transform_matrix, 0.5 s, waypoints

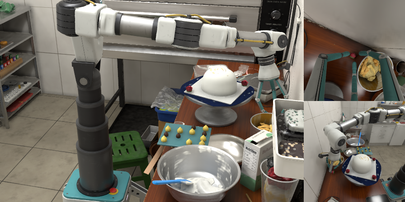R 767 -57 869, 26 -15 -95, -22 -97 10, 36, tips 0 -25 200, 21 12 200, -21 12 200. Base. Camera 475 -1476 1628, -12 88 -46, 99 13 -1
matrix: 0.941 -0.220 0.259 0.767 -0.185 -0.971 -0.152 -0.057 0.285 0.096 -0.954 0.869; gripper: 0.036; thumb: 0.000 -0.025 0.200; index: 0.021 0.012 0.200; middle: -0.021 0.012 0.200
base: 0.000 0.000 0.000

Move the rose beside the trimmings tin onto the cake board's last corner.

matrix: 0.939 -0.226 0.260 0.768 -0.182 -0.966 -0.182 -0.055 0.292 0.124 -0.948 0.818; gripper: 0.038; index: 0.022 0.013 0.200; middle: -0.022 0.013 0.200
